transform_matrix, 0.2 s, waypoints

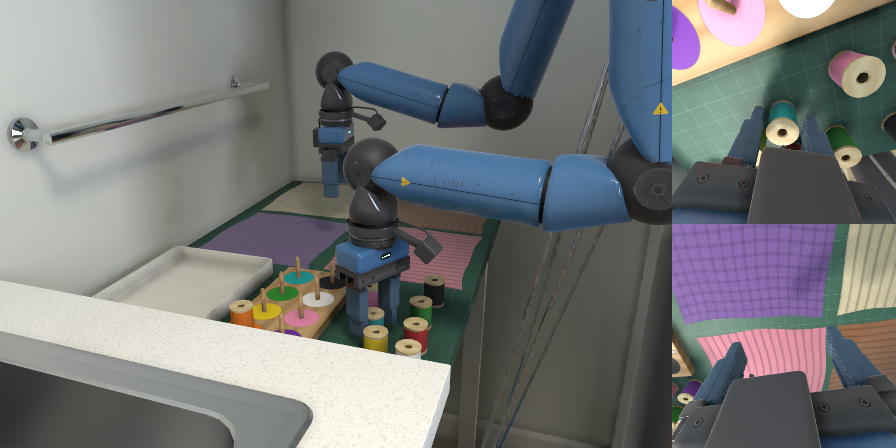R 487 -226 112, 0 0 -100, 0 -100 0, 94. L 331 156 30, 0 0 -100, -58 -82 0, 45. Base. Camera 180 846 437, 26 -90 -35, -96 -27 -3
right matrix: 1.000 0.000 0.000 0.487 0.000 -1.000 0.000 -0.226 0.000 0.000 -1.000 0.112; gripper: 0.094
left matrix: 0.815 -0.579 0.001 0.331 -0.579 -0.815 -0.003 0.156 0.002 0.002 -1.000 0.030; gripper: 0.045
base: 0.000 0.000 0.000

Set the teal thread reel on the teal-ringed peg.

left matrix: 0.816 -0.579 0.002 0.331 -0.579 -0.816 -0.003 0.156 0.003 0.001 -1.000 0.028
